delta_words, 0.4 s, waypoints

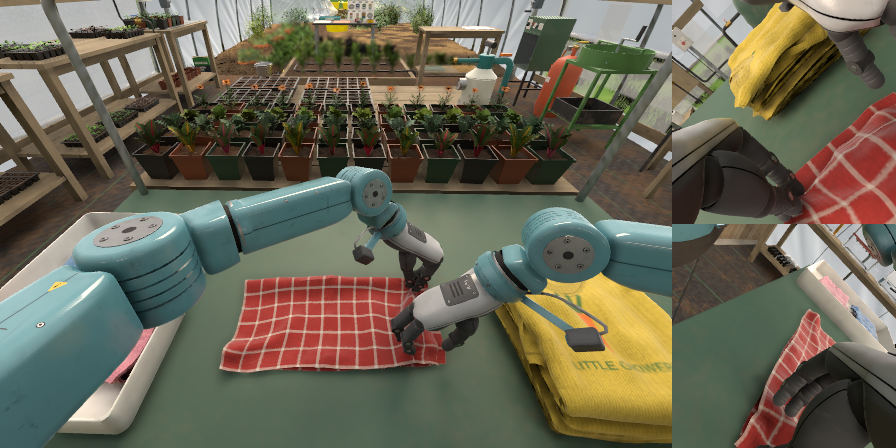R 139 410 211, 0 100 0, -100 0 1, 40, tips 15 19 124, 21 74 125, 4 74 125. L 142 428 339, 0 100 0, -100 0 0, 0, tips 13 -45 125, 22 -56 127, 3 -45 124. Base. Head 0 40. Camera 452, 0 64 77, 100 0 0

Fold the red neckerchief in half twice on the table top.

R right 6 down 15 near 1 tipnear 1 ccw 1 tipleft 1 open 1t500500500i500500500m500500500 L right 0 tipaway 0t506464482i496529486m502507495 B500500500
